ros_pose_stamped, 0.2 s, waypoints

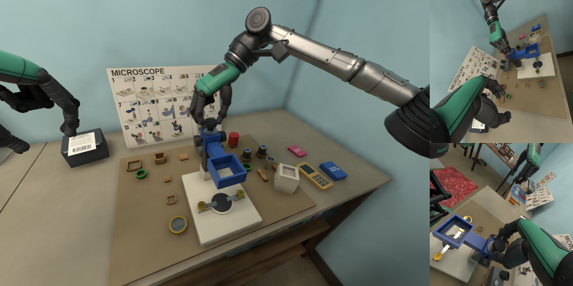R 536 -113 235, 1 1 -100, -13 99 1, 26, tips 15 27 124, 24 68 125, 7 68 125, -10 42 56, -22 42 51. L 430 163 297, 0 1 -100, -66 75 0, 39, tips 15 -20 124, 24 -73 126, 6 -74 126, -10 -40 66, -22 -39 59. Base. Head -14 26. Camera 182 -23 442, 76 -22 -60, -24 -97 5
right_pose: {position: {x: 0.5362, y: -0.1129, z: 0.2354}, orientation: {x: -0.065, y: 0.998, z: 0.004, w: 0.003}}
right_gripper: {position: 0.0258}
right_thumb: {thumb_x: 0.0150, thumb_y: 0.0272, thumb_z: 0.1241}
right_index: {index_x: 0.0239, index_y: 0.0680, index_z: 0.1253}
right_middle: {middle_x: 0.0065, middle_y: 0.0681, middle_z: 0.1251}
right_ring: {ring_x: -0.0100, ring_y: 0.0422, ring_z: 0.0561}
right_little: {little_x: -0.0216, little_y: 0.0416, little_z: 0.0513}
left_pose: {position: {x: 0.4301, y: 0.1634, z: 0.2968}, orientation: {x: -0.353, y: 0.936, z: 0.003, w: 0.003}}
left_gripper: {position: 0.0386}
left_thumb: {thumb_x: 0.0155, thumb_y: -0.0197, thumb_z: 0.1244}
left_index: {index_x: 0.0236, index_y: -0.0729, index_z: 0.1256}
left_middle: {middle_x: 0.0060, middle_y: -0.0736, middle_z: 0.1258}
left_ring: {ring_x: -0.0096, ring_y: -0.0400, ring_z: 0.0660}
left_little: {little_x: -0.0216, little_y: -0.0391, little_z: 0.0594}
base: {forward: 0.0000, left: 0.0000, turn_left: 0.000}
head: {pan: -0.250, tilt: 0.452}

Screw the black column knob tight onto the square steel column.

right_pose: {position: {x: 0.5361, y: -0.1139, z: 0.2359}, orientation: {x: -0.013, y: 1.000, z: -0.002, w: 0.006}}
right_gripper: {position: 0.0113}
right_thumb: {thumb_x: 0.0170, thumb_y: 0.0452, thumb_z: 0.1191}
right_index: {index_x: 0.0224, index_y: 0.0577, index_z: 0.1225}
right_middle: {middle_x: 0.0063, middle_y: 0.0591, middle_z: 0.1220}
right_ring: {ring_x: -0.0101, ring_y: 0.0425, ring_z: 0.0557}
right_little: {little_x: -0.0210, little_y: 0.0407, little_z: 0.0521}
left_pose: {position: {x: 0.4302, y: 0.1631, z: 0.2969}, orientation: {x: -0.353, y: 0.936, z: 0.003, w: 0.003}}
left_thumb: {thumb_x: 0.0156, thumb_y: -0.0197, thumb_z: 0.1244}
left_middle: {middle_x: 0.0060, middle_y: -0.0735, middle_z: 0.1258}
left_ring: {ring_x: -0.0096, ring_y: -0.0400, ring_z: 0.0661}
left_little: {little_x: -0.0215, little_y: -0.0391, little_z: 0.0594}
base: {forward: -0.0001, left: -0.0002, turn_left: 0.000}
head: {pan: -0.249, tilt: 0.453}
